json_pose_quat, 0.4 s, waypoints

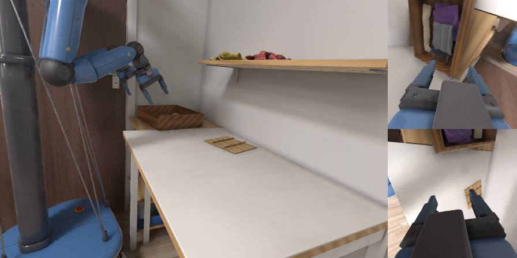R 399 -147 204, 53 0 -85, 85 -1 53, 80. L 404 155 204, 52 -1 -85, -85 1 -52, 80. Base. Camera -70 -1104 336, 57 79 -25, 82 -56 8
{"right": {"position": [0.399, -0.147, 0.204], "rotation": [0.191, 0.682, 0.678, 0.195], "gripper": 0.080}, "left": {"position": [0.404, 0.155, 0.204], "rotation": [0.191, -0.677, 0.684, -0.195], "gripper": 0.080}, "base": [0.000, 0.000, 0.000]}

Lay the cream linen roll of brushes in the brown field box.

{"right": {"position": [0.390, -0.156, 0.201], "rotation": [0.192, 0.682, 0.678, 0.195]}, "left": {"position": [0.394, 0.154, 0.201]}}
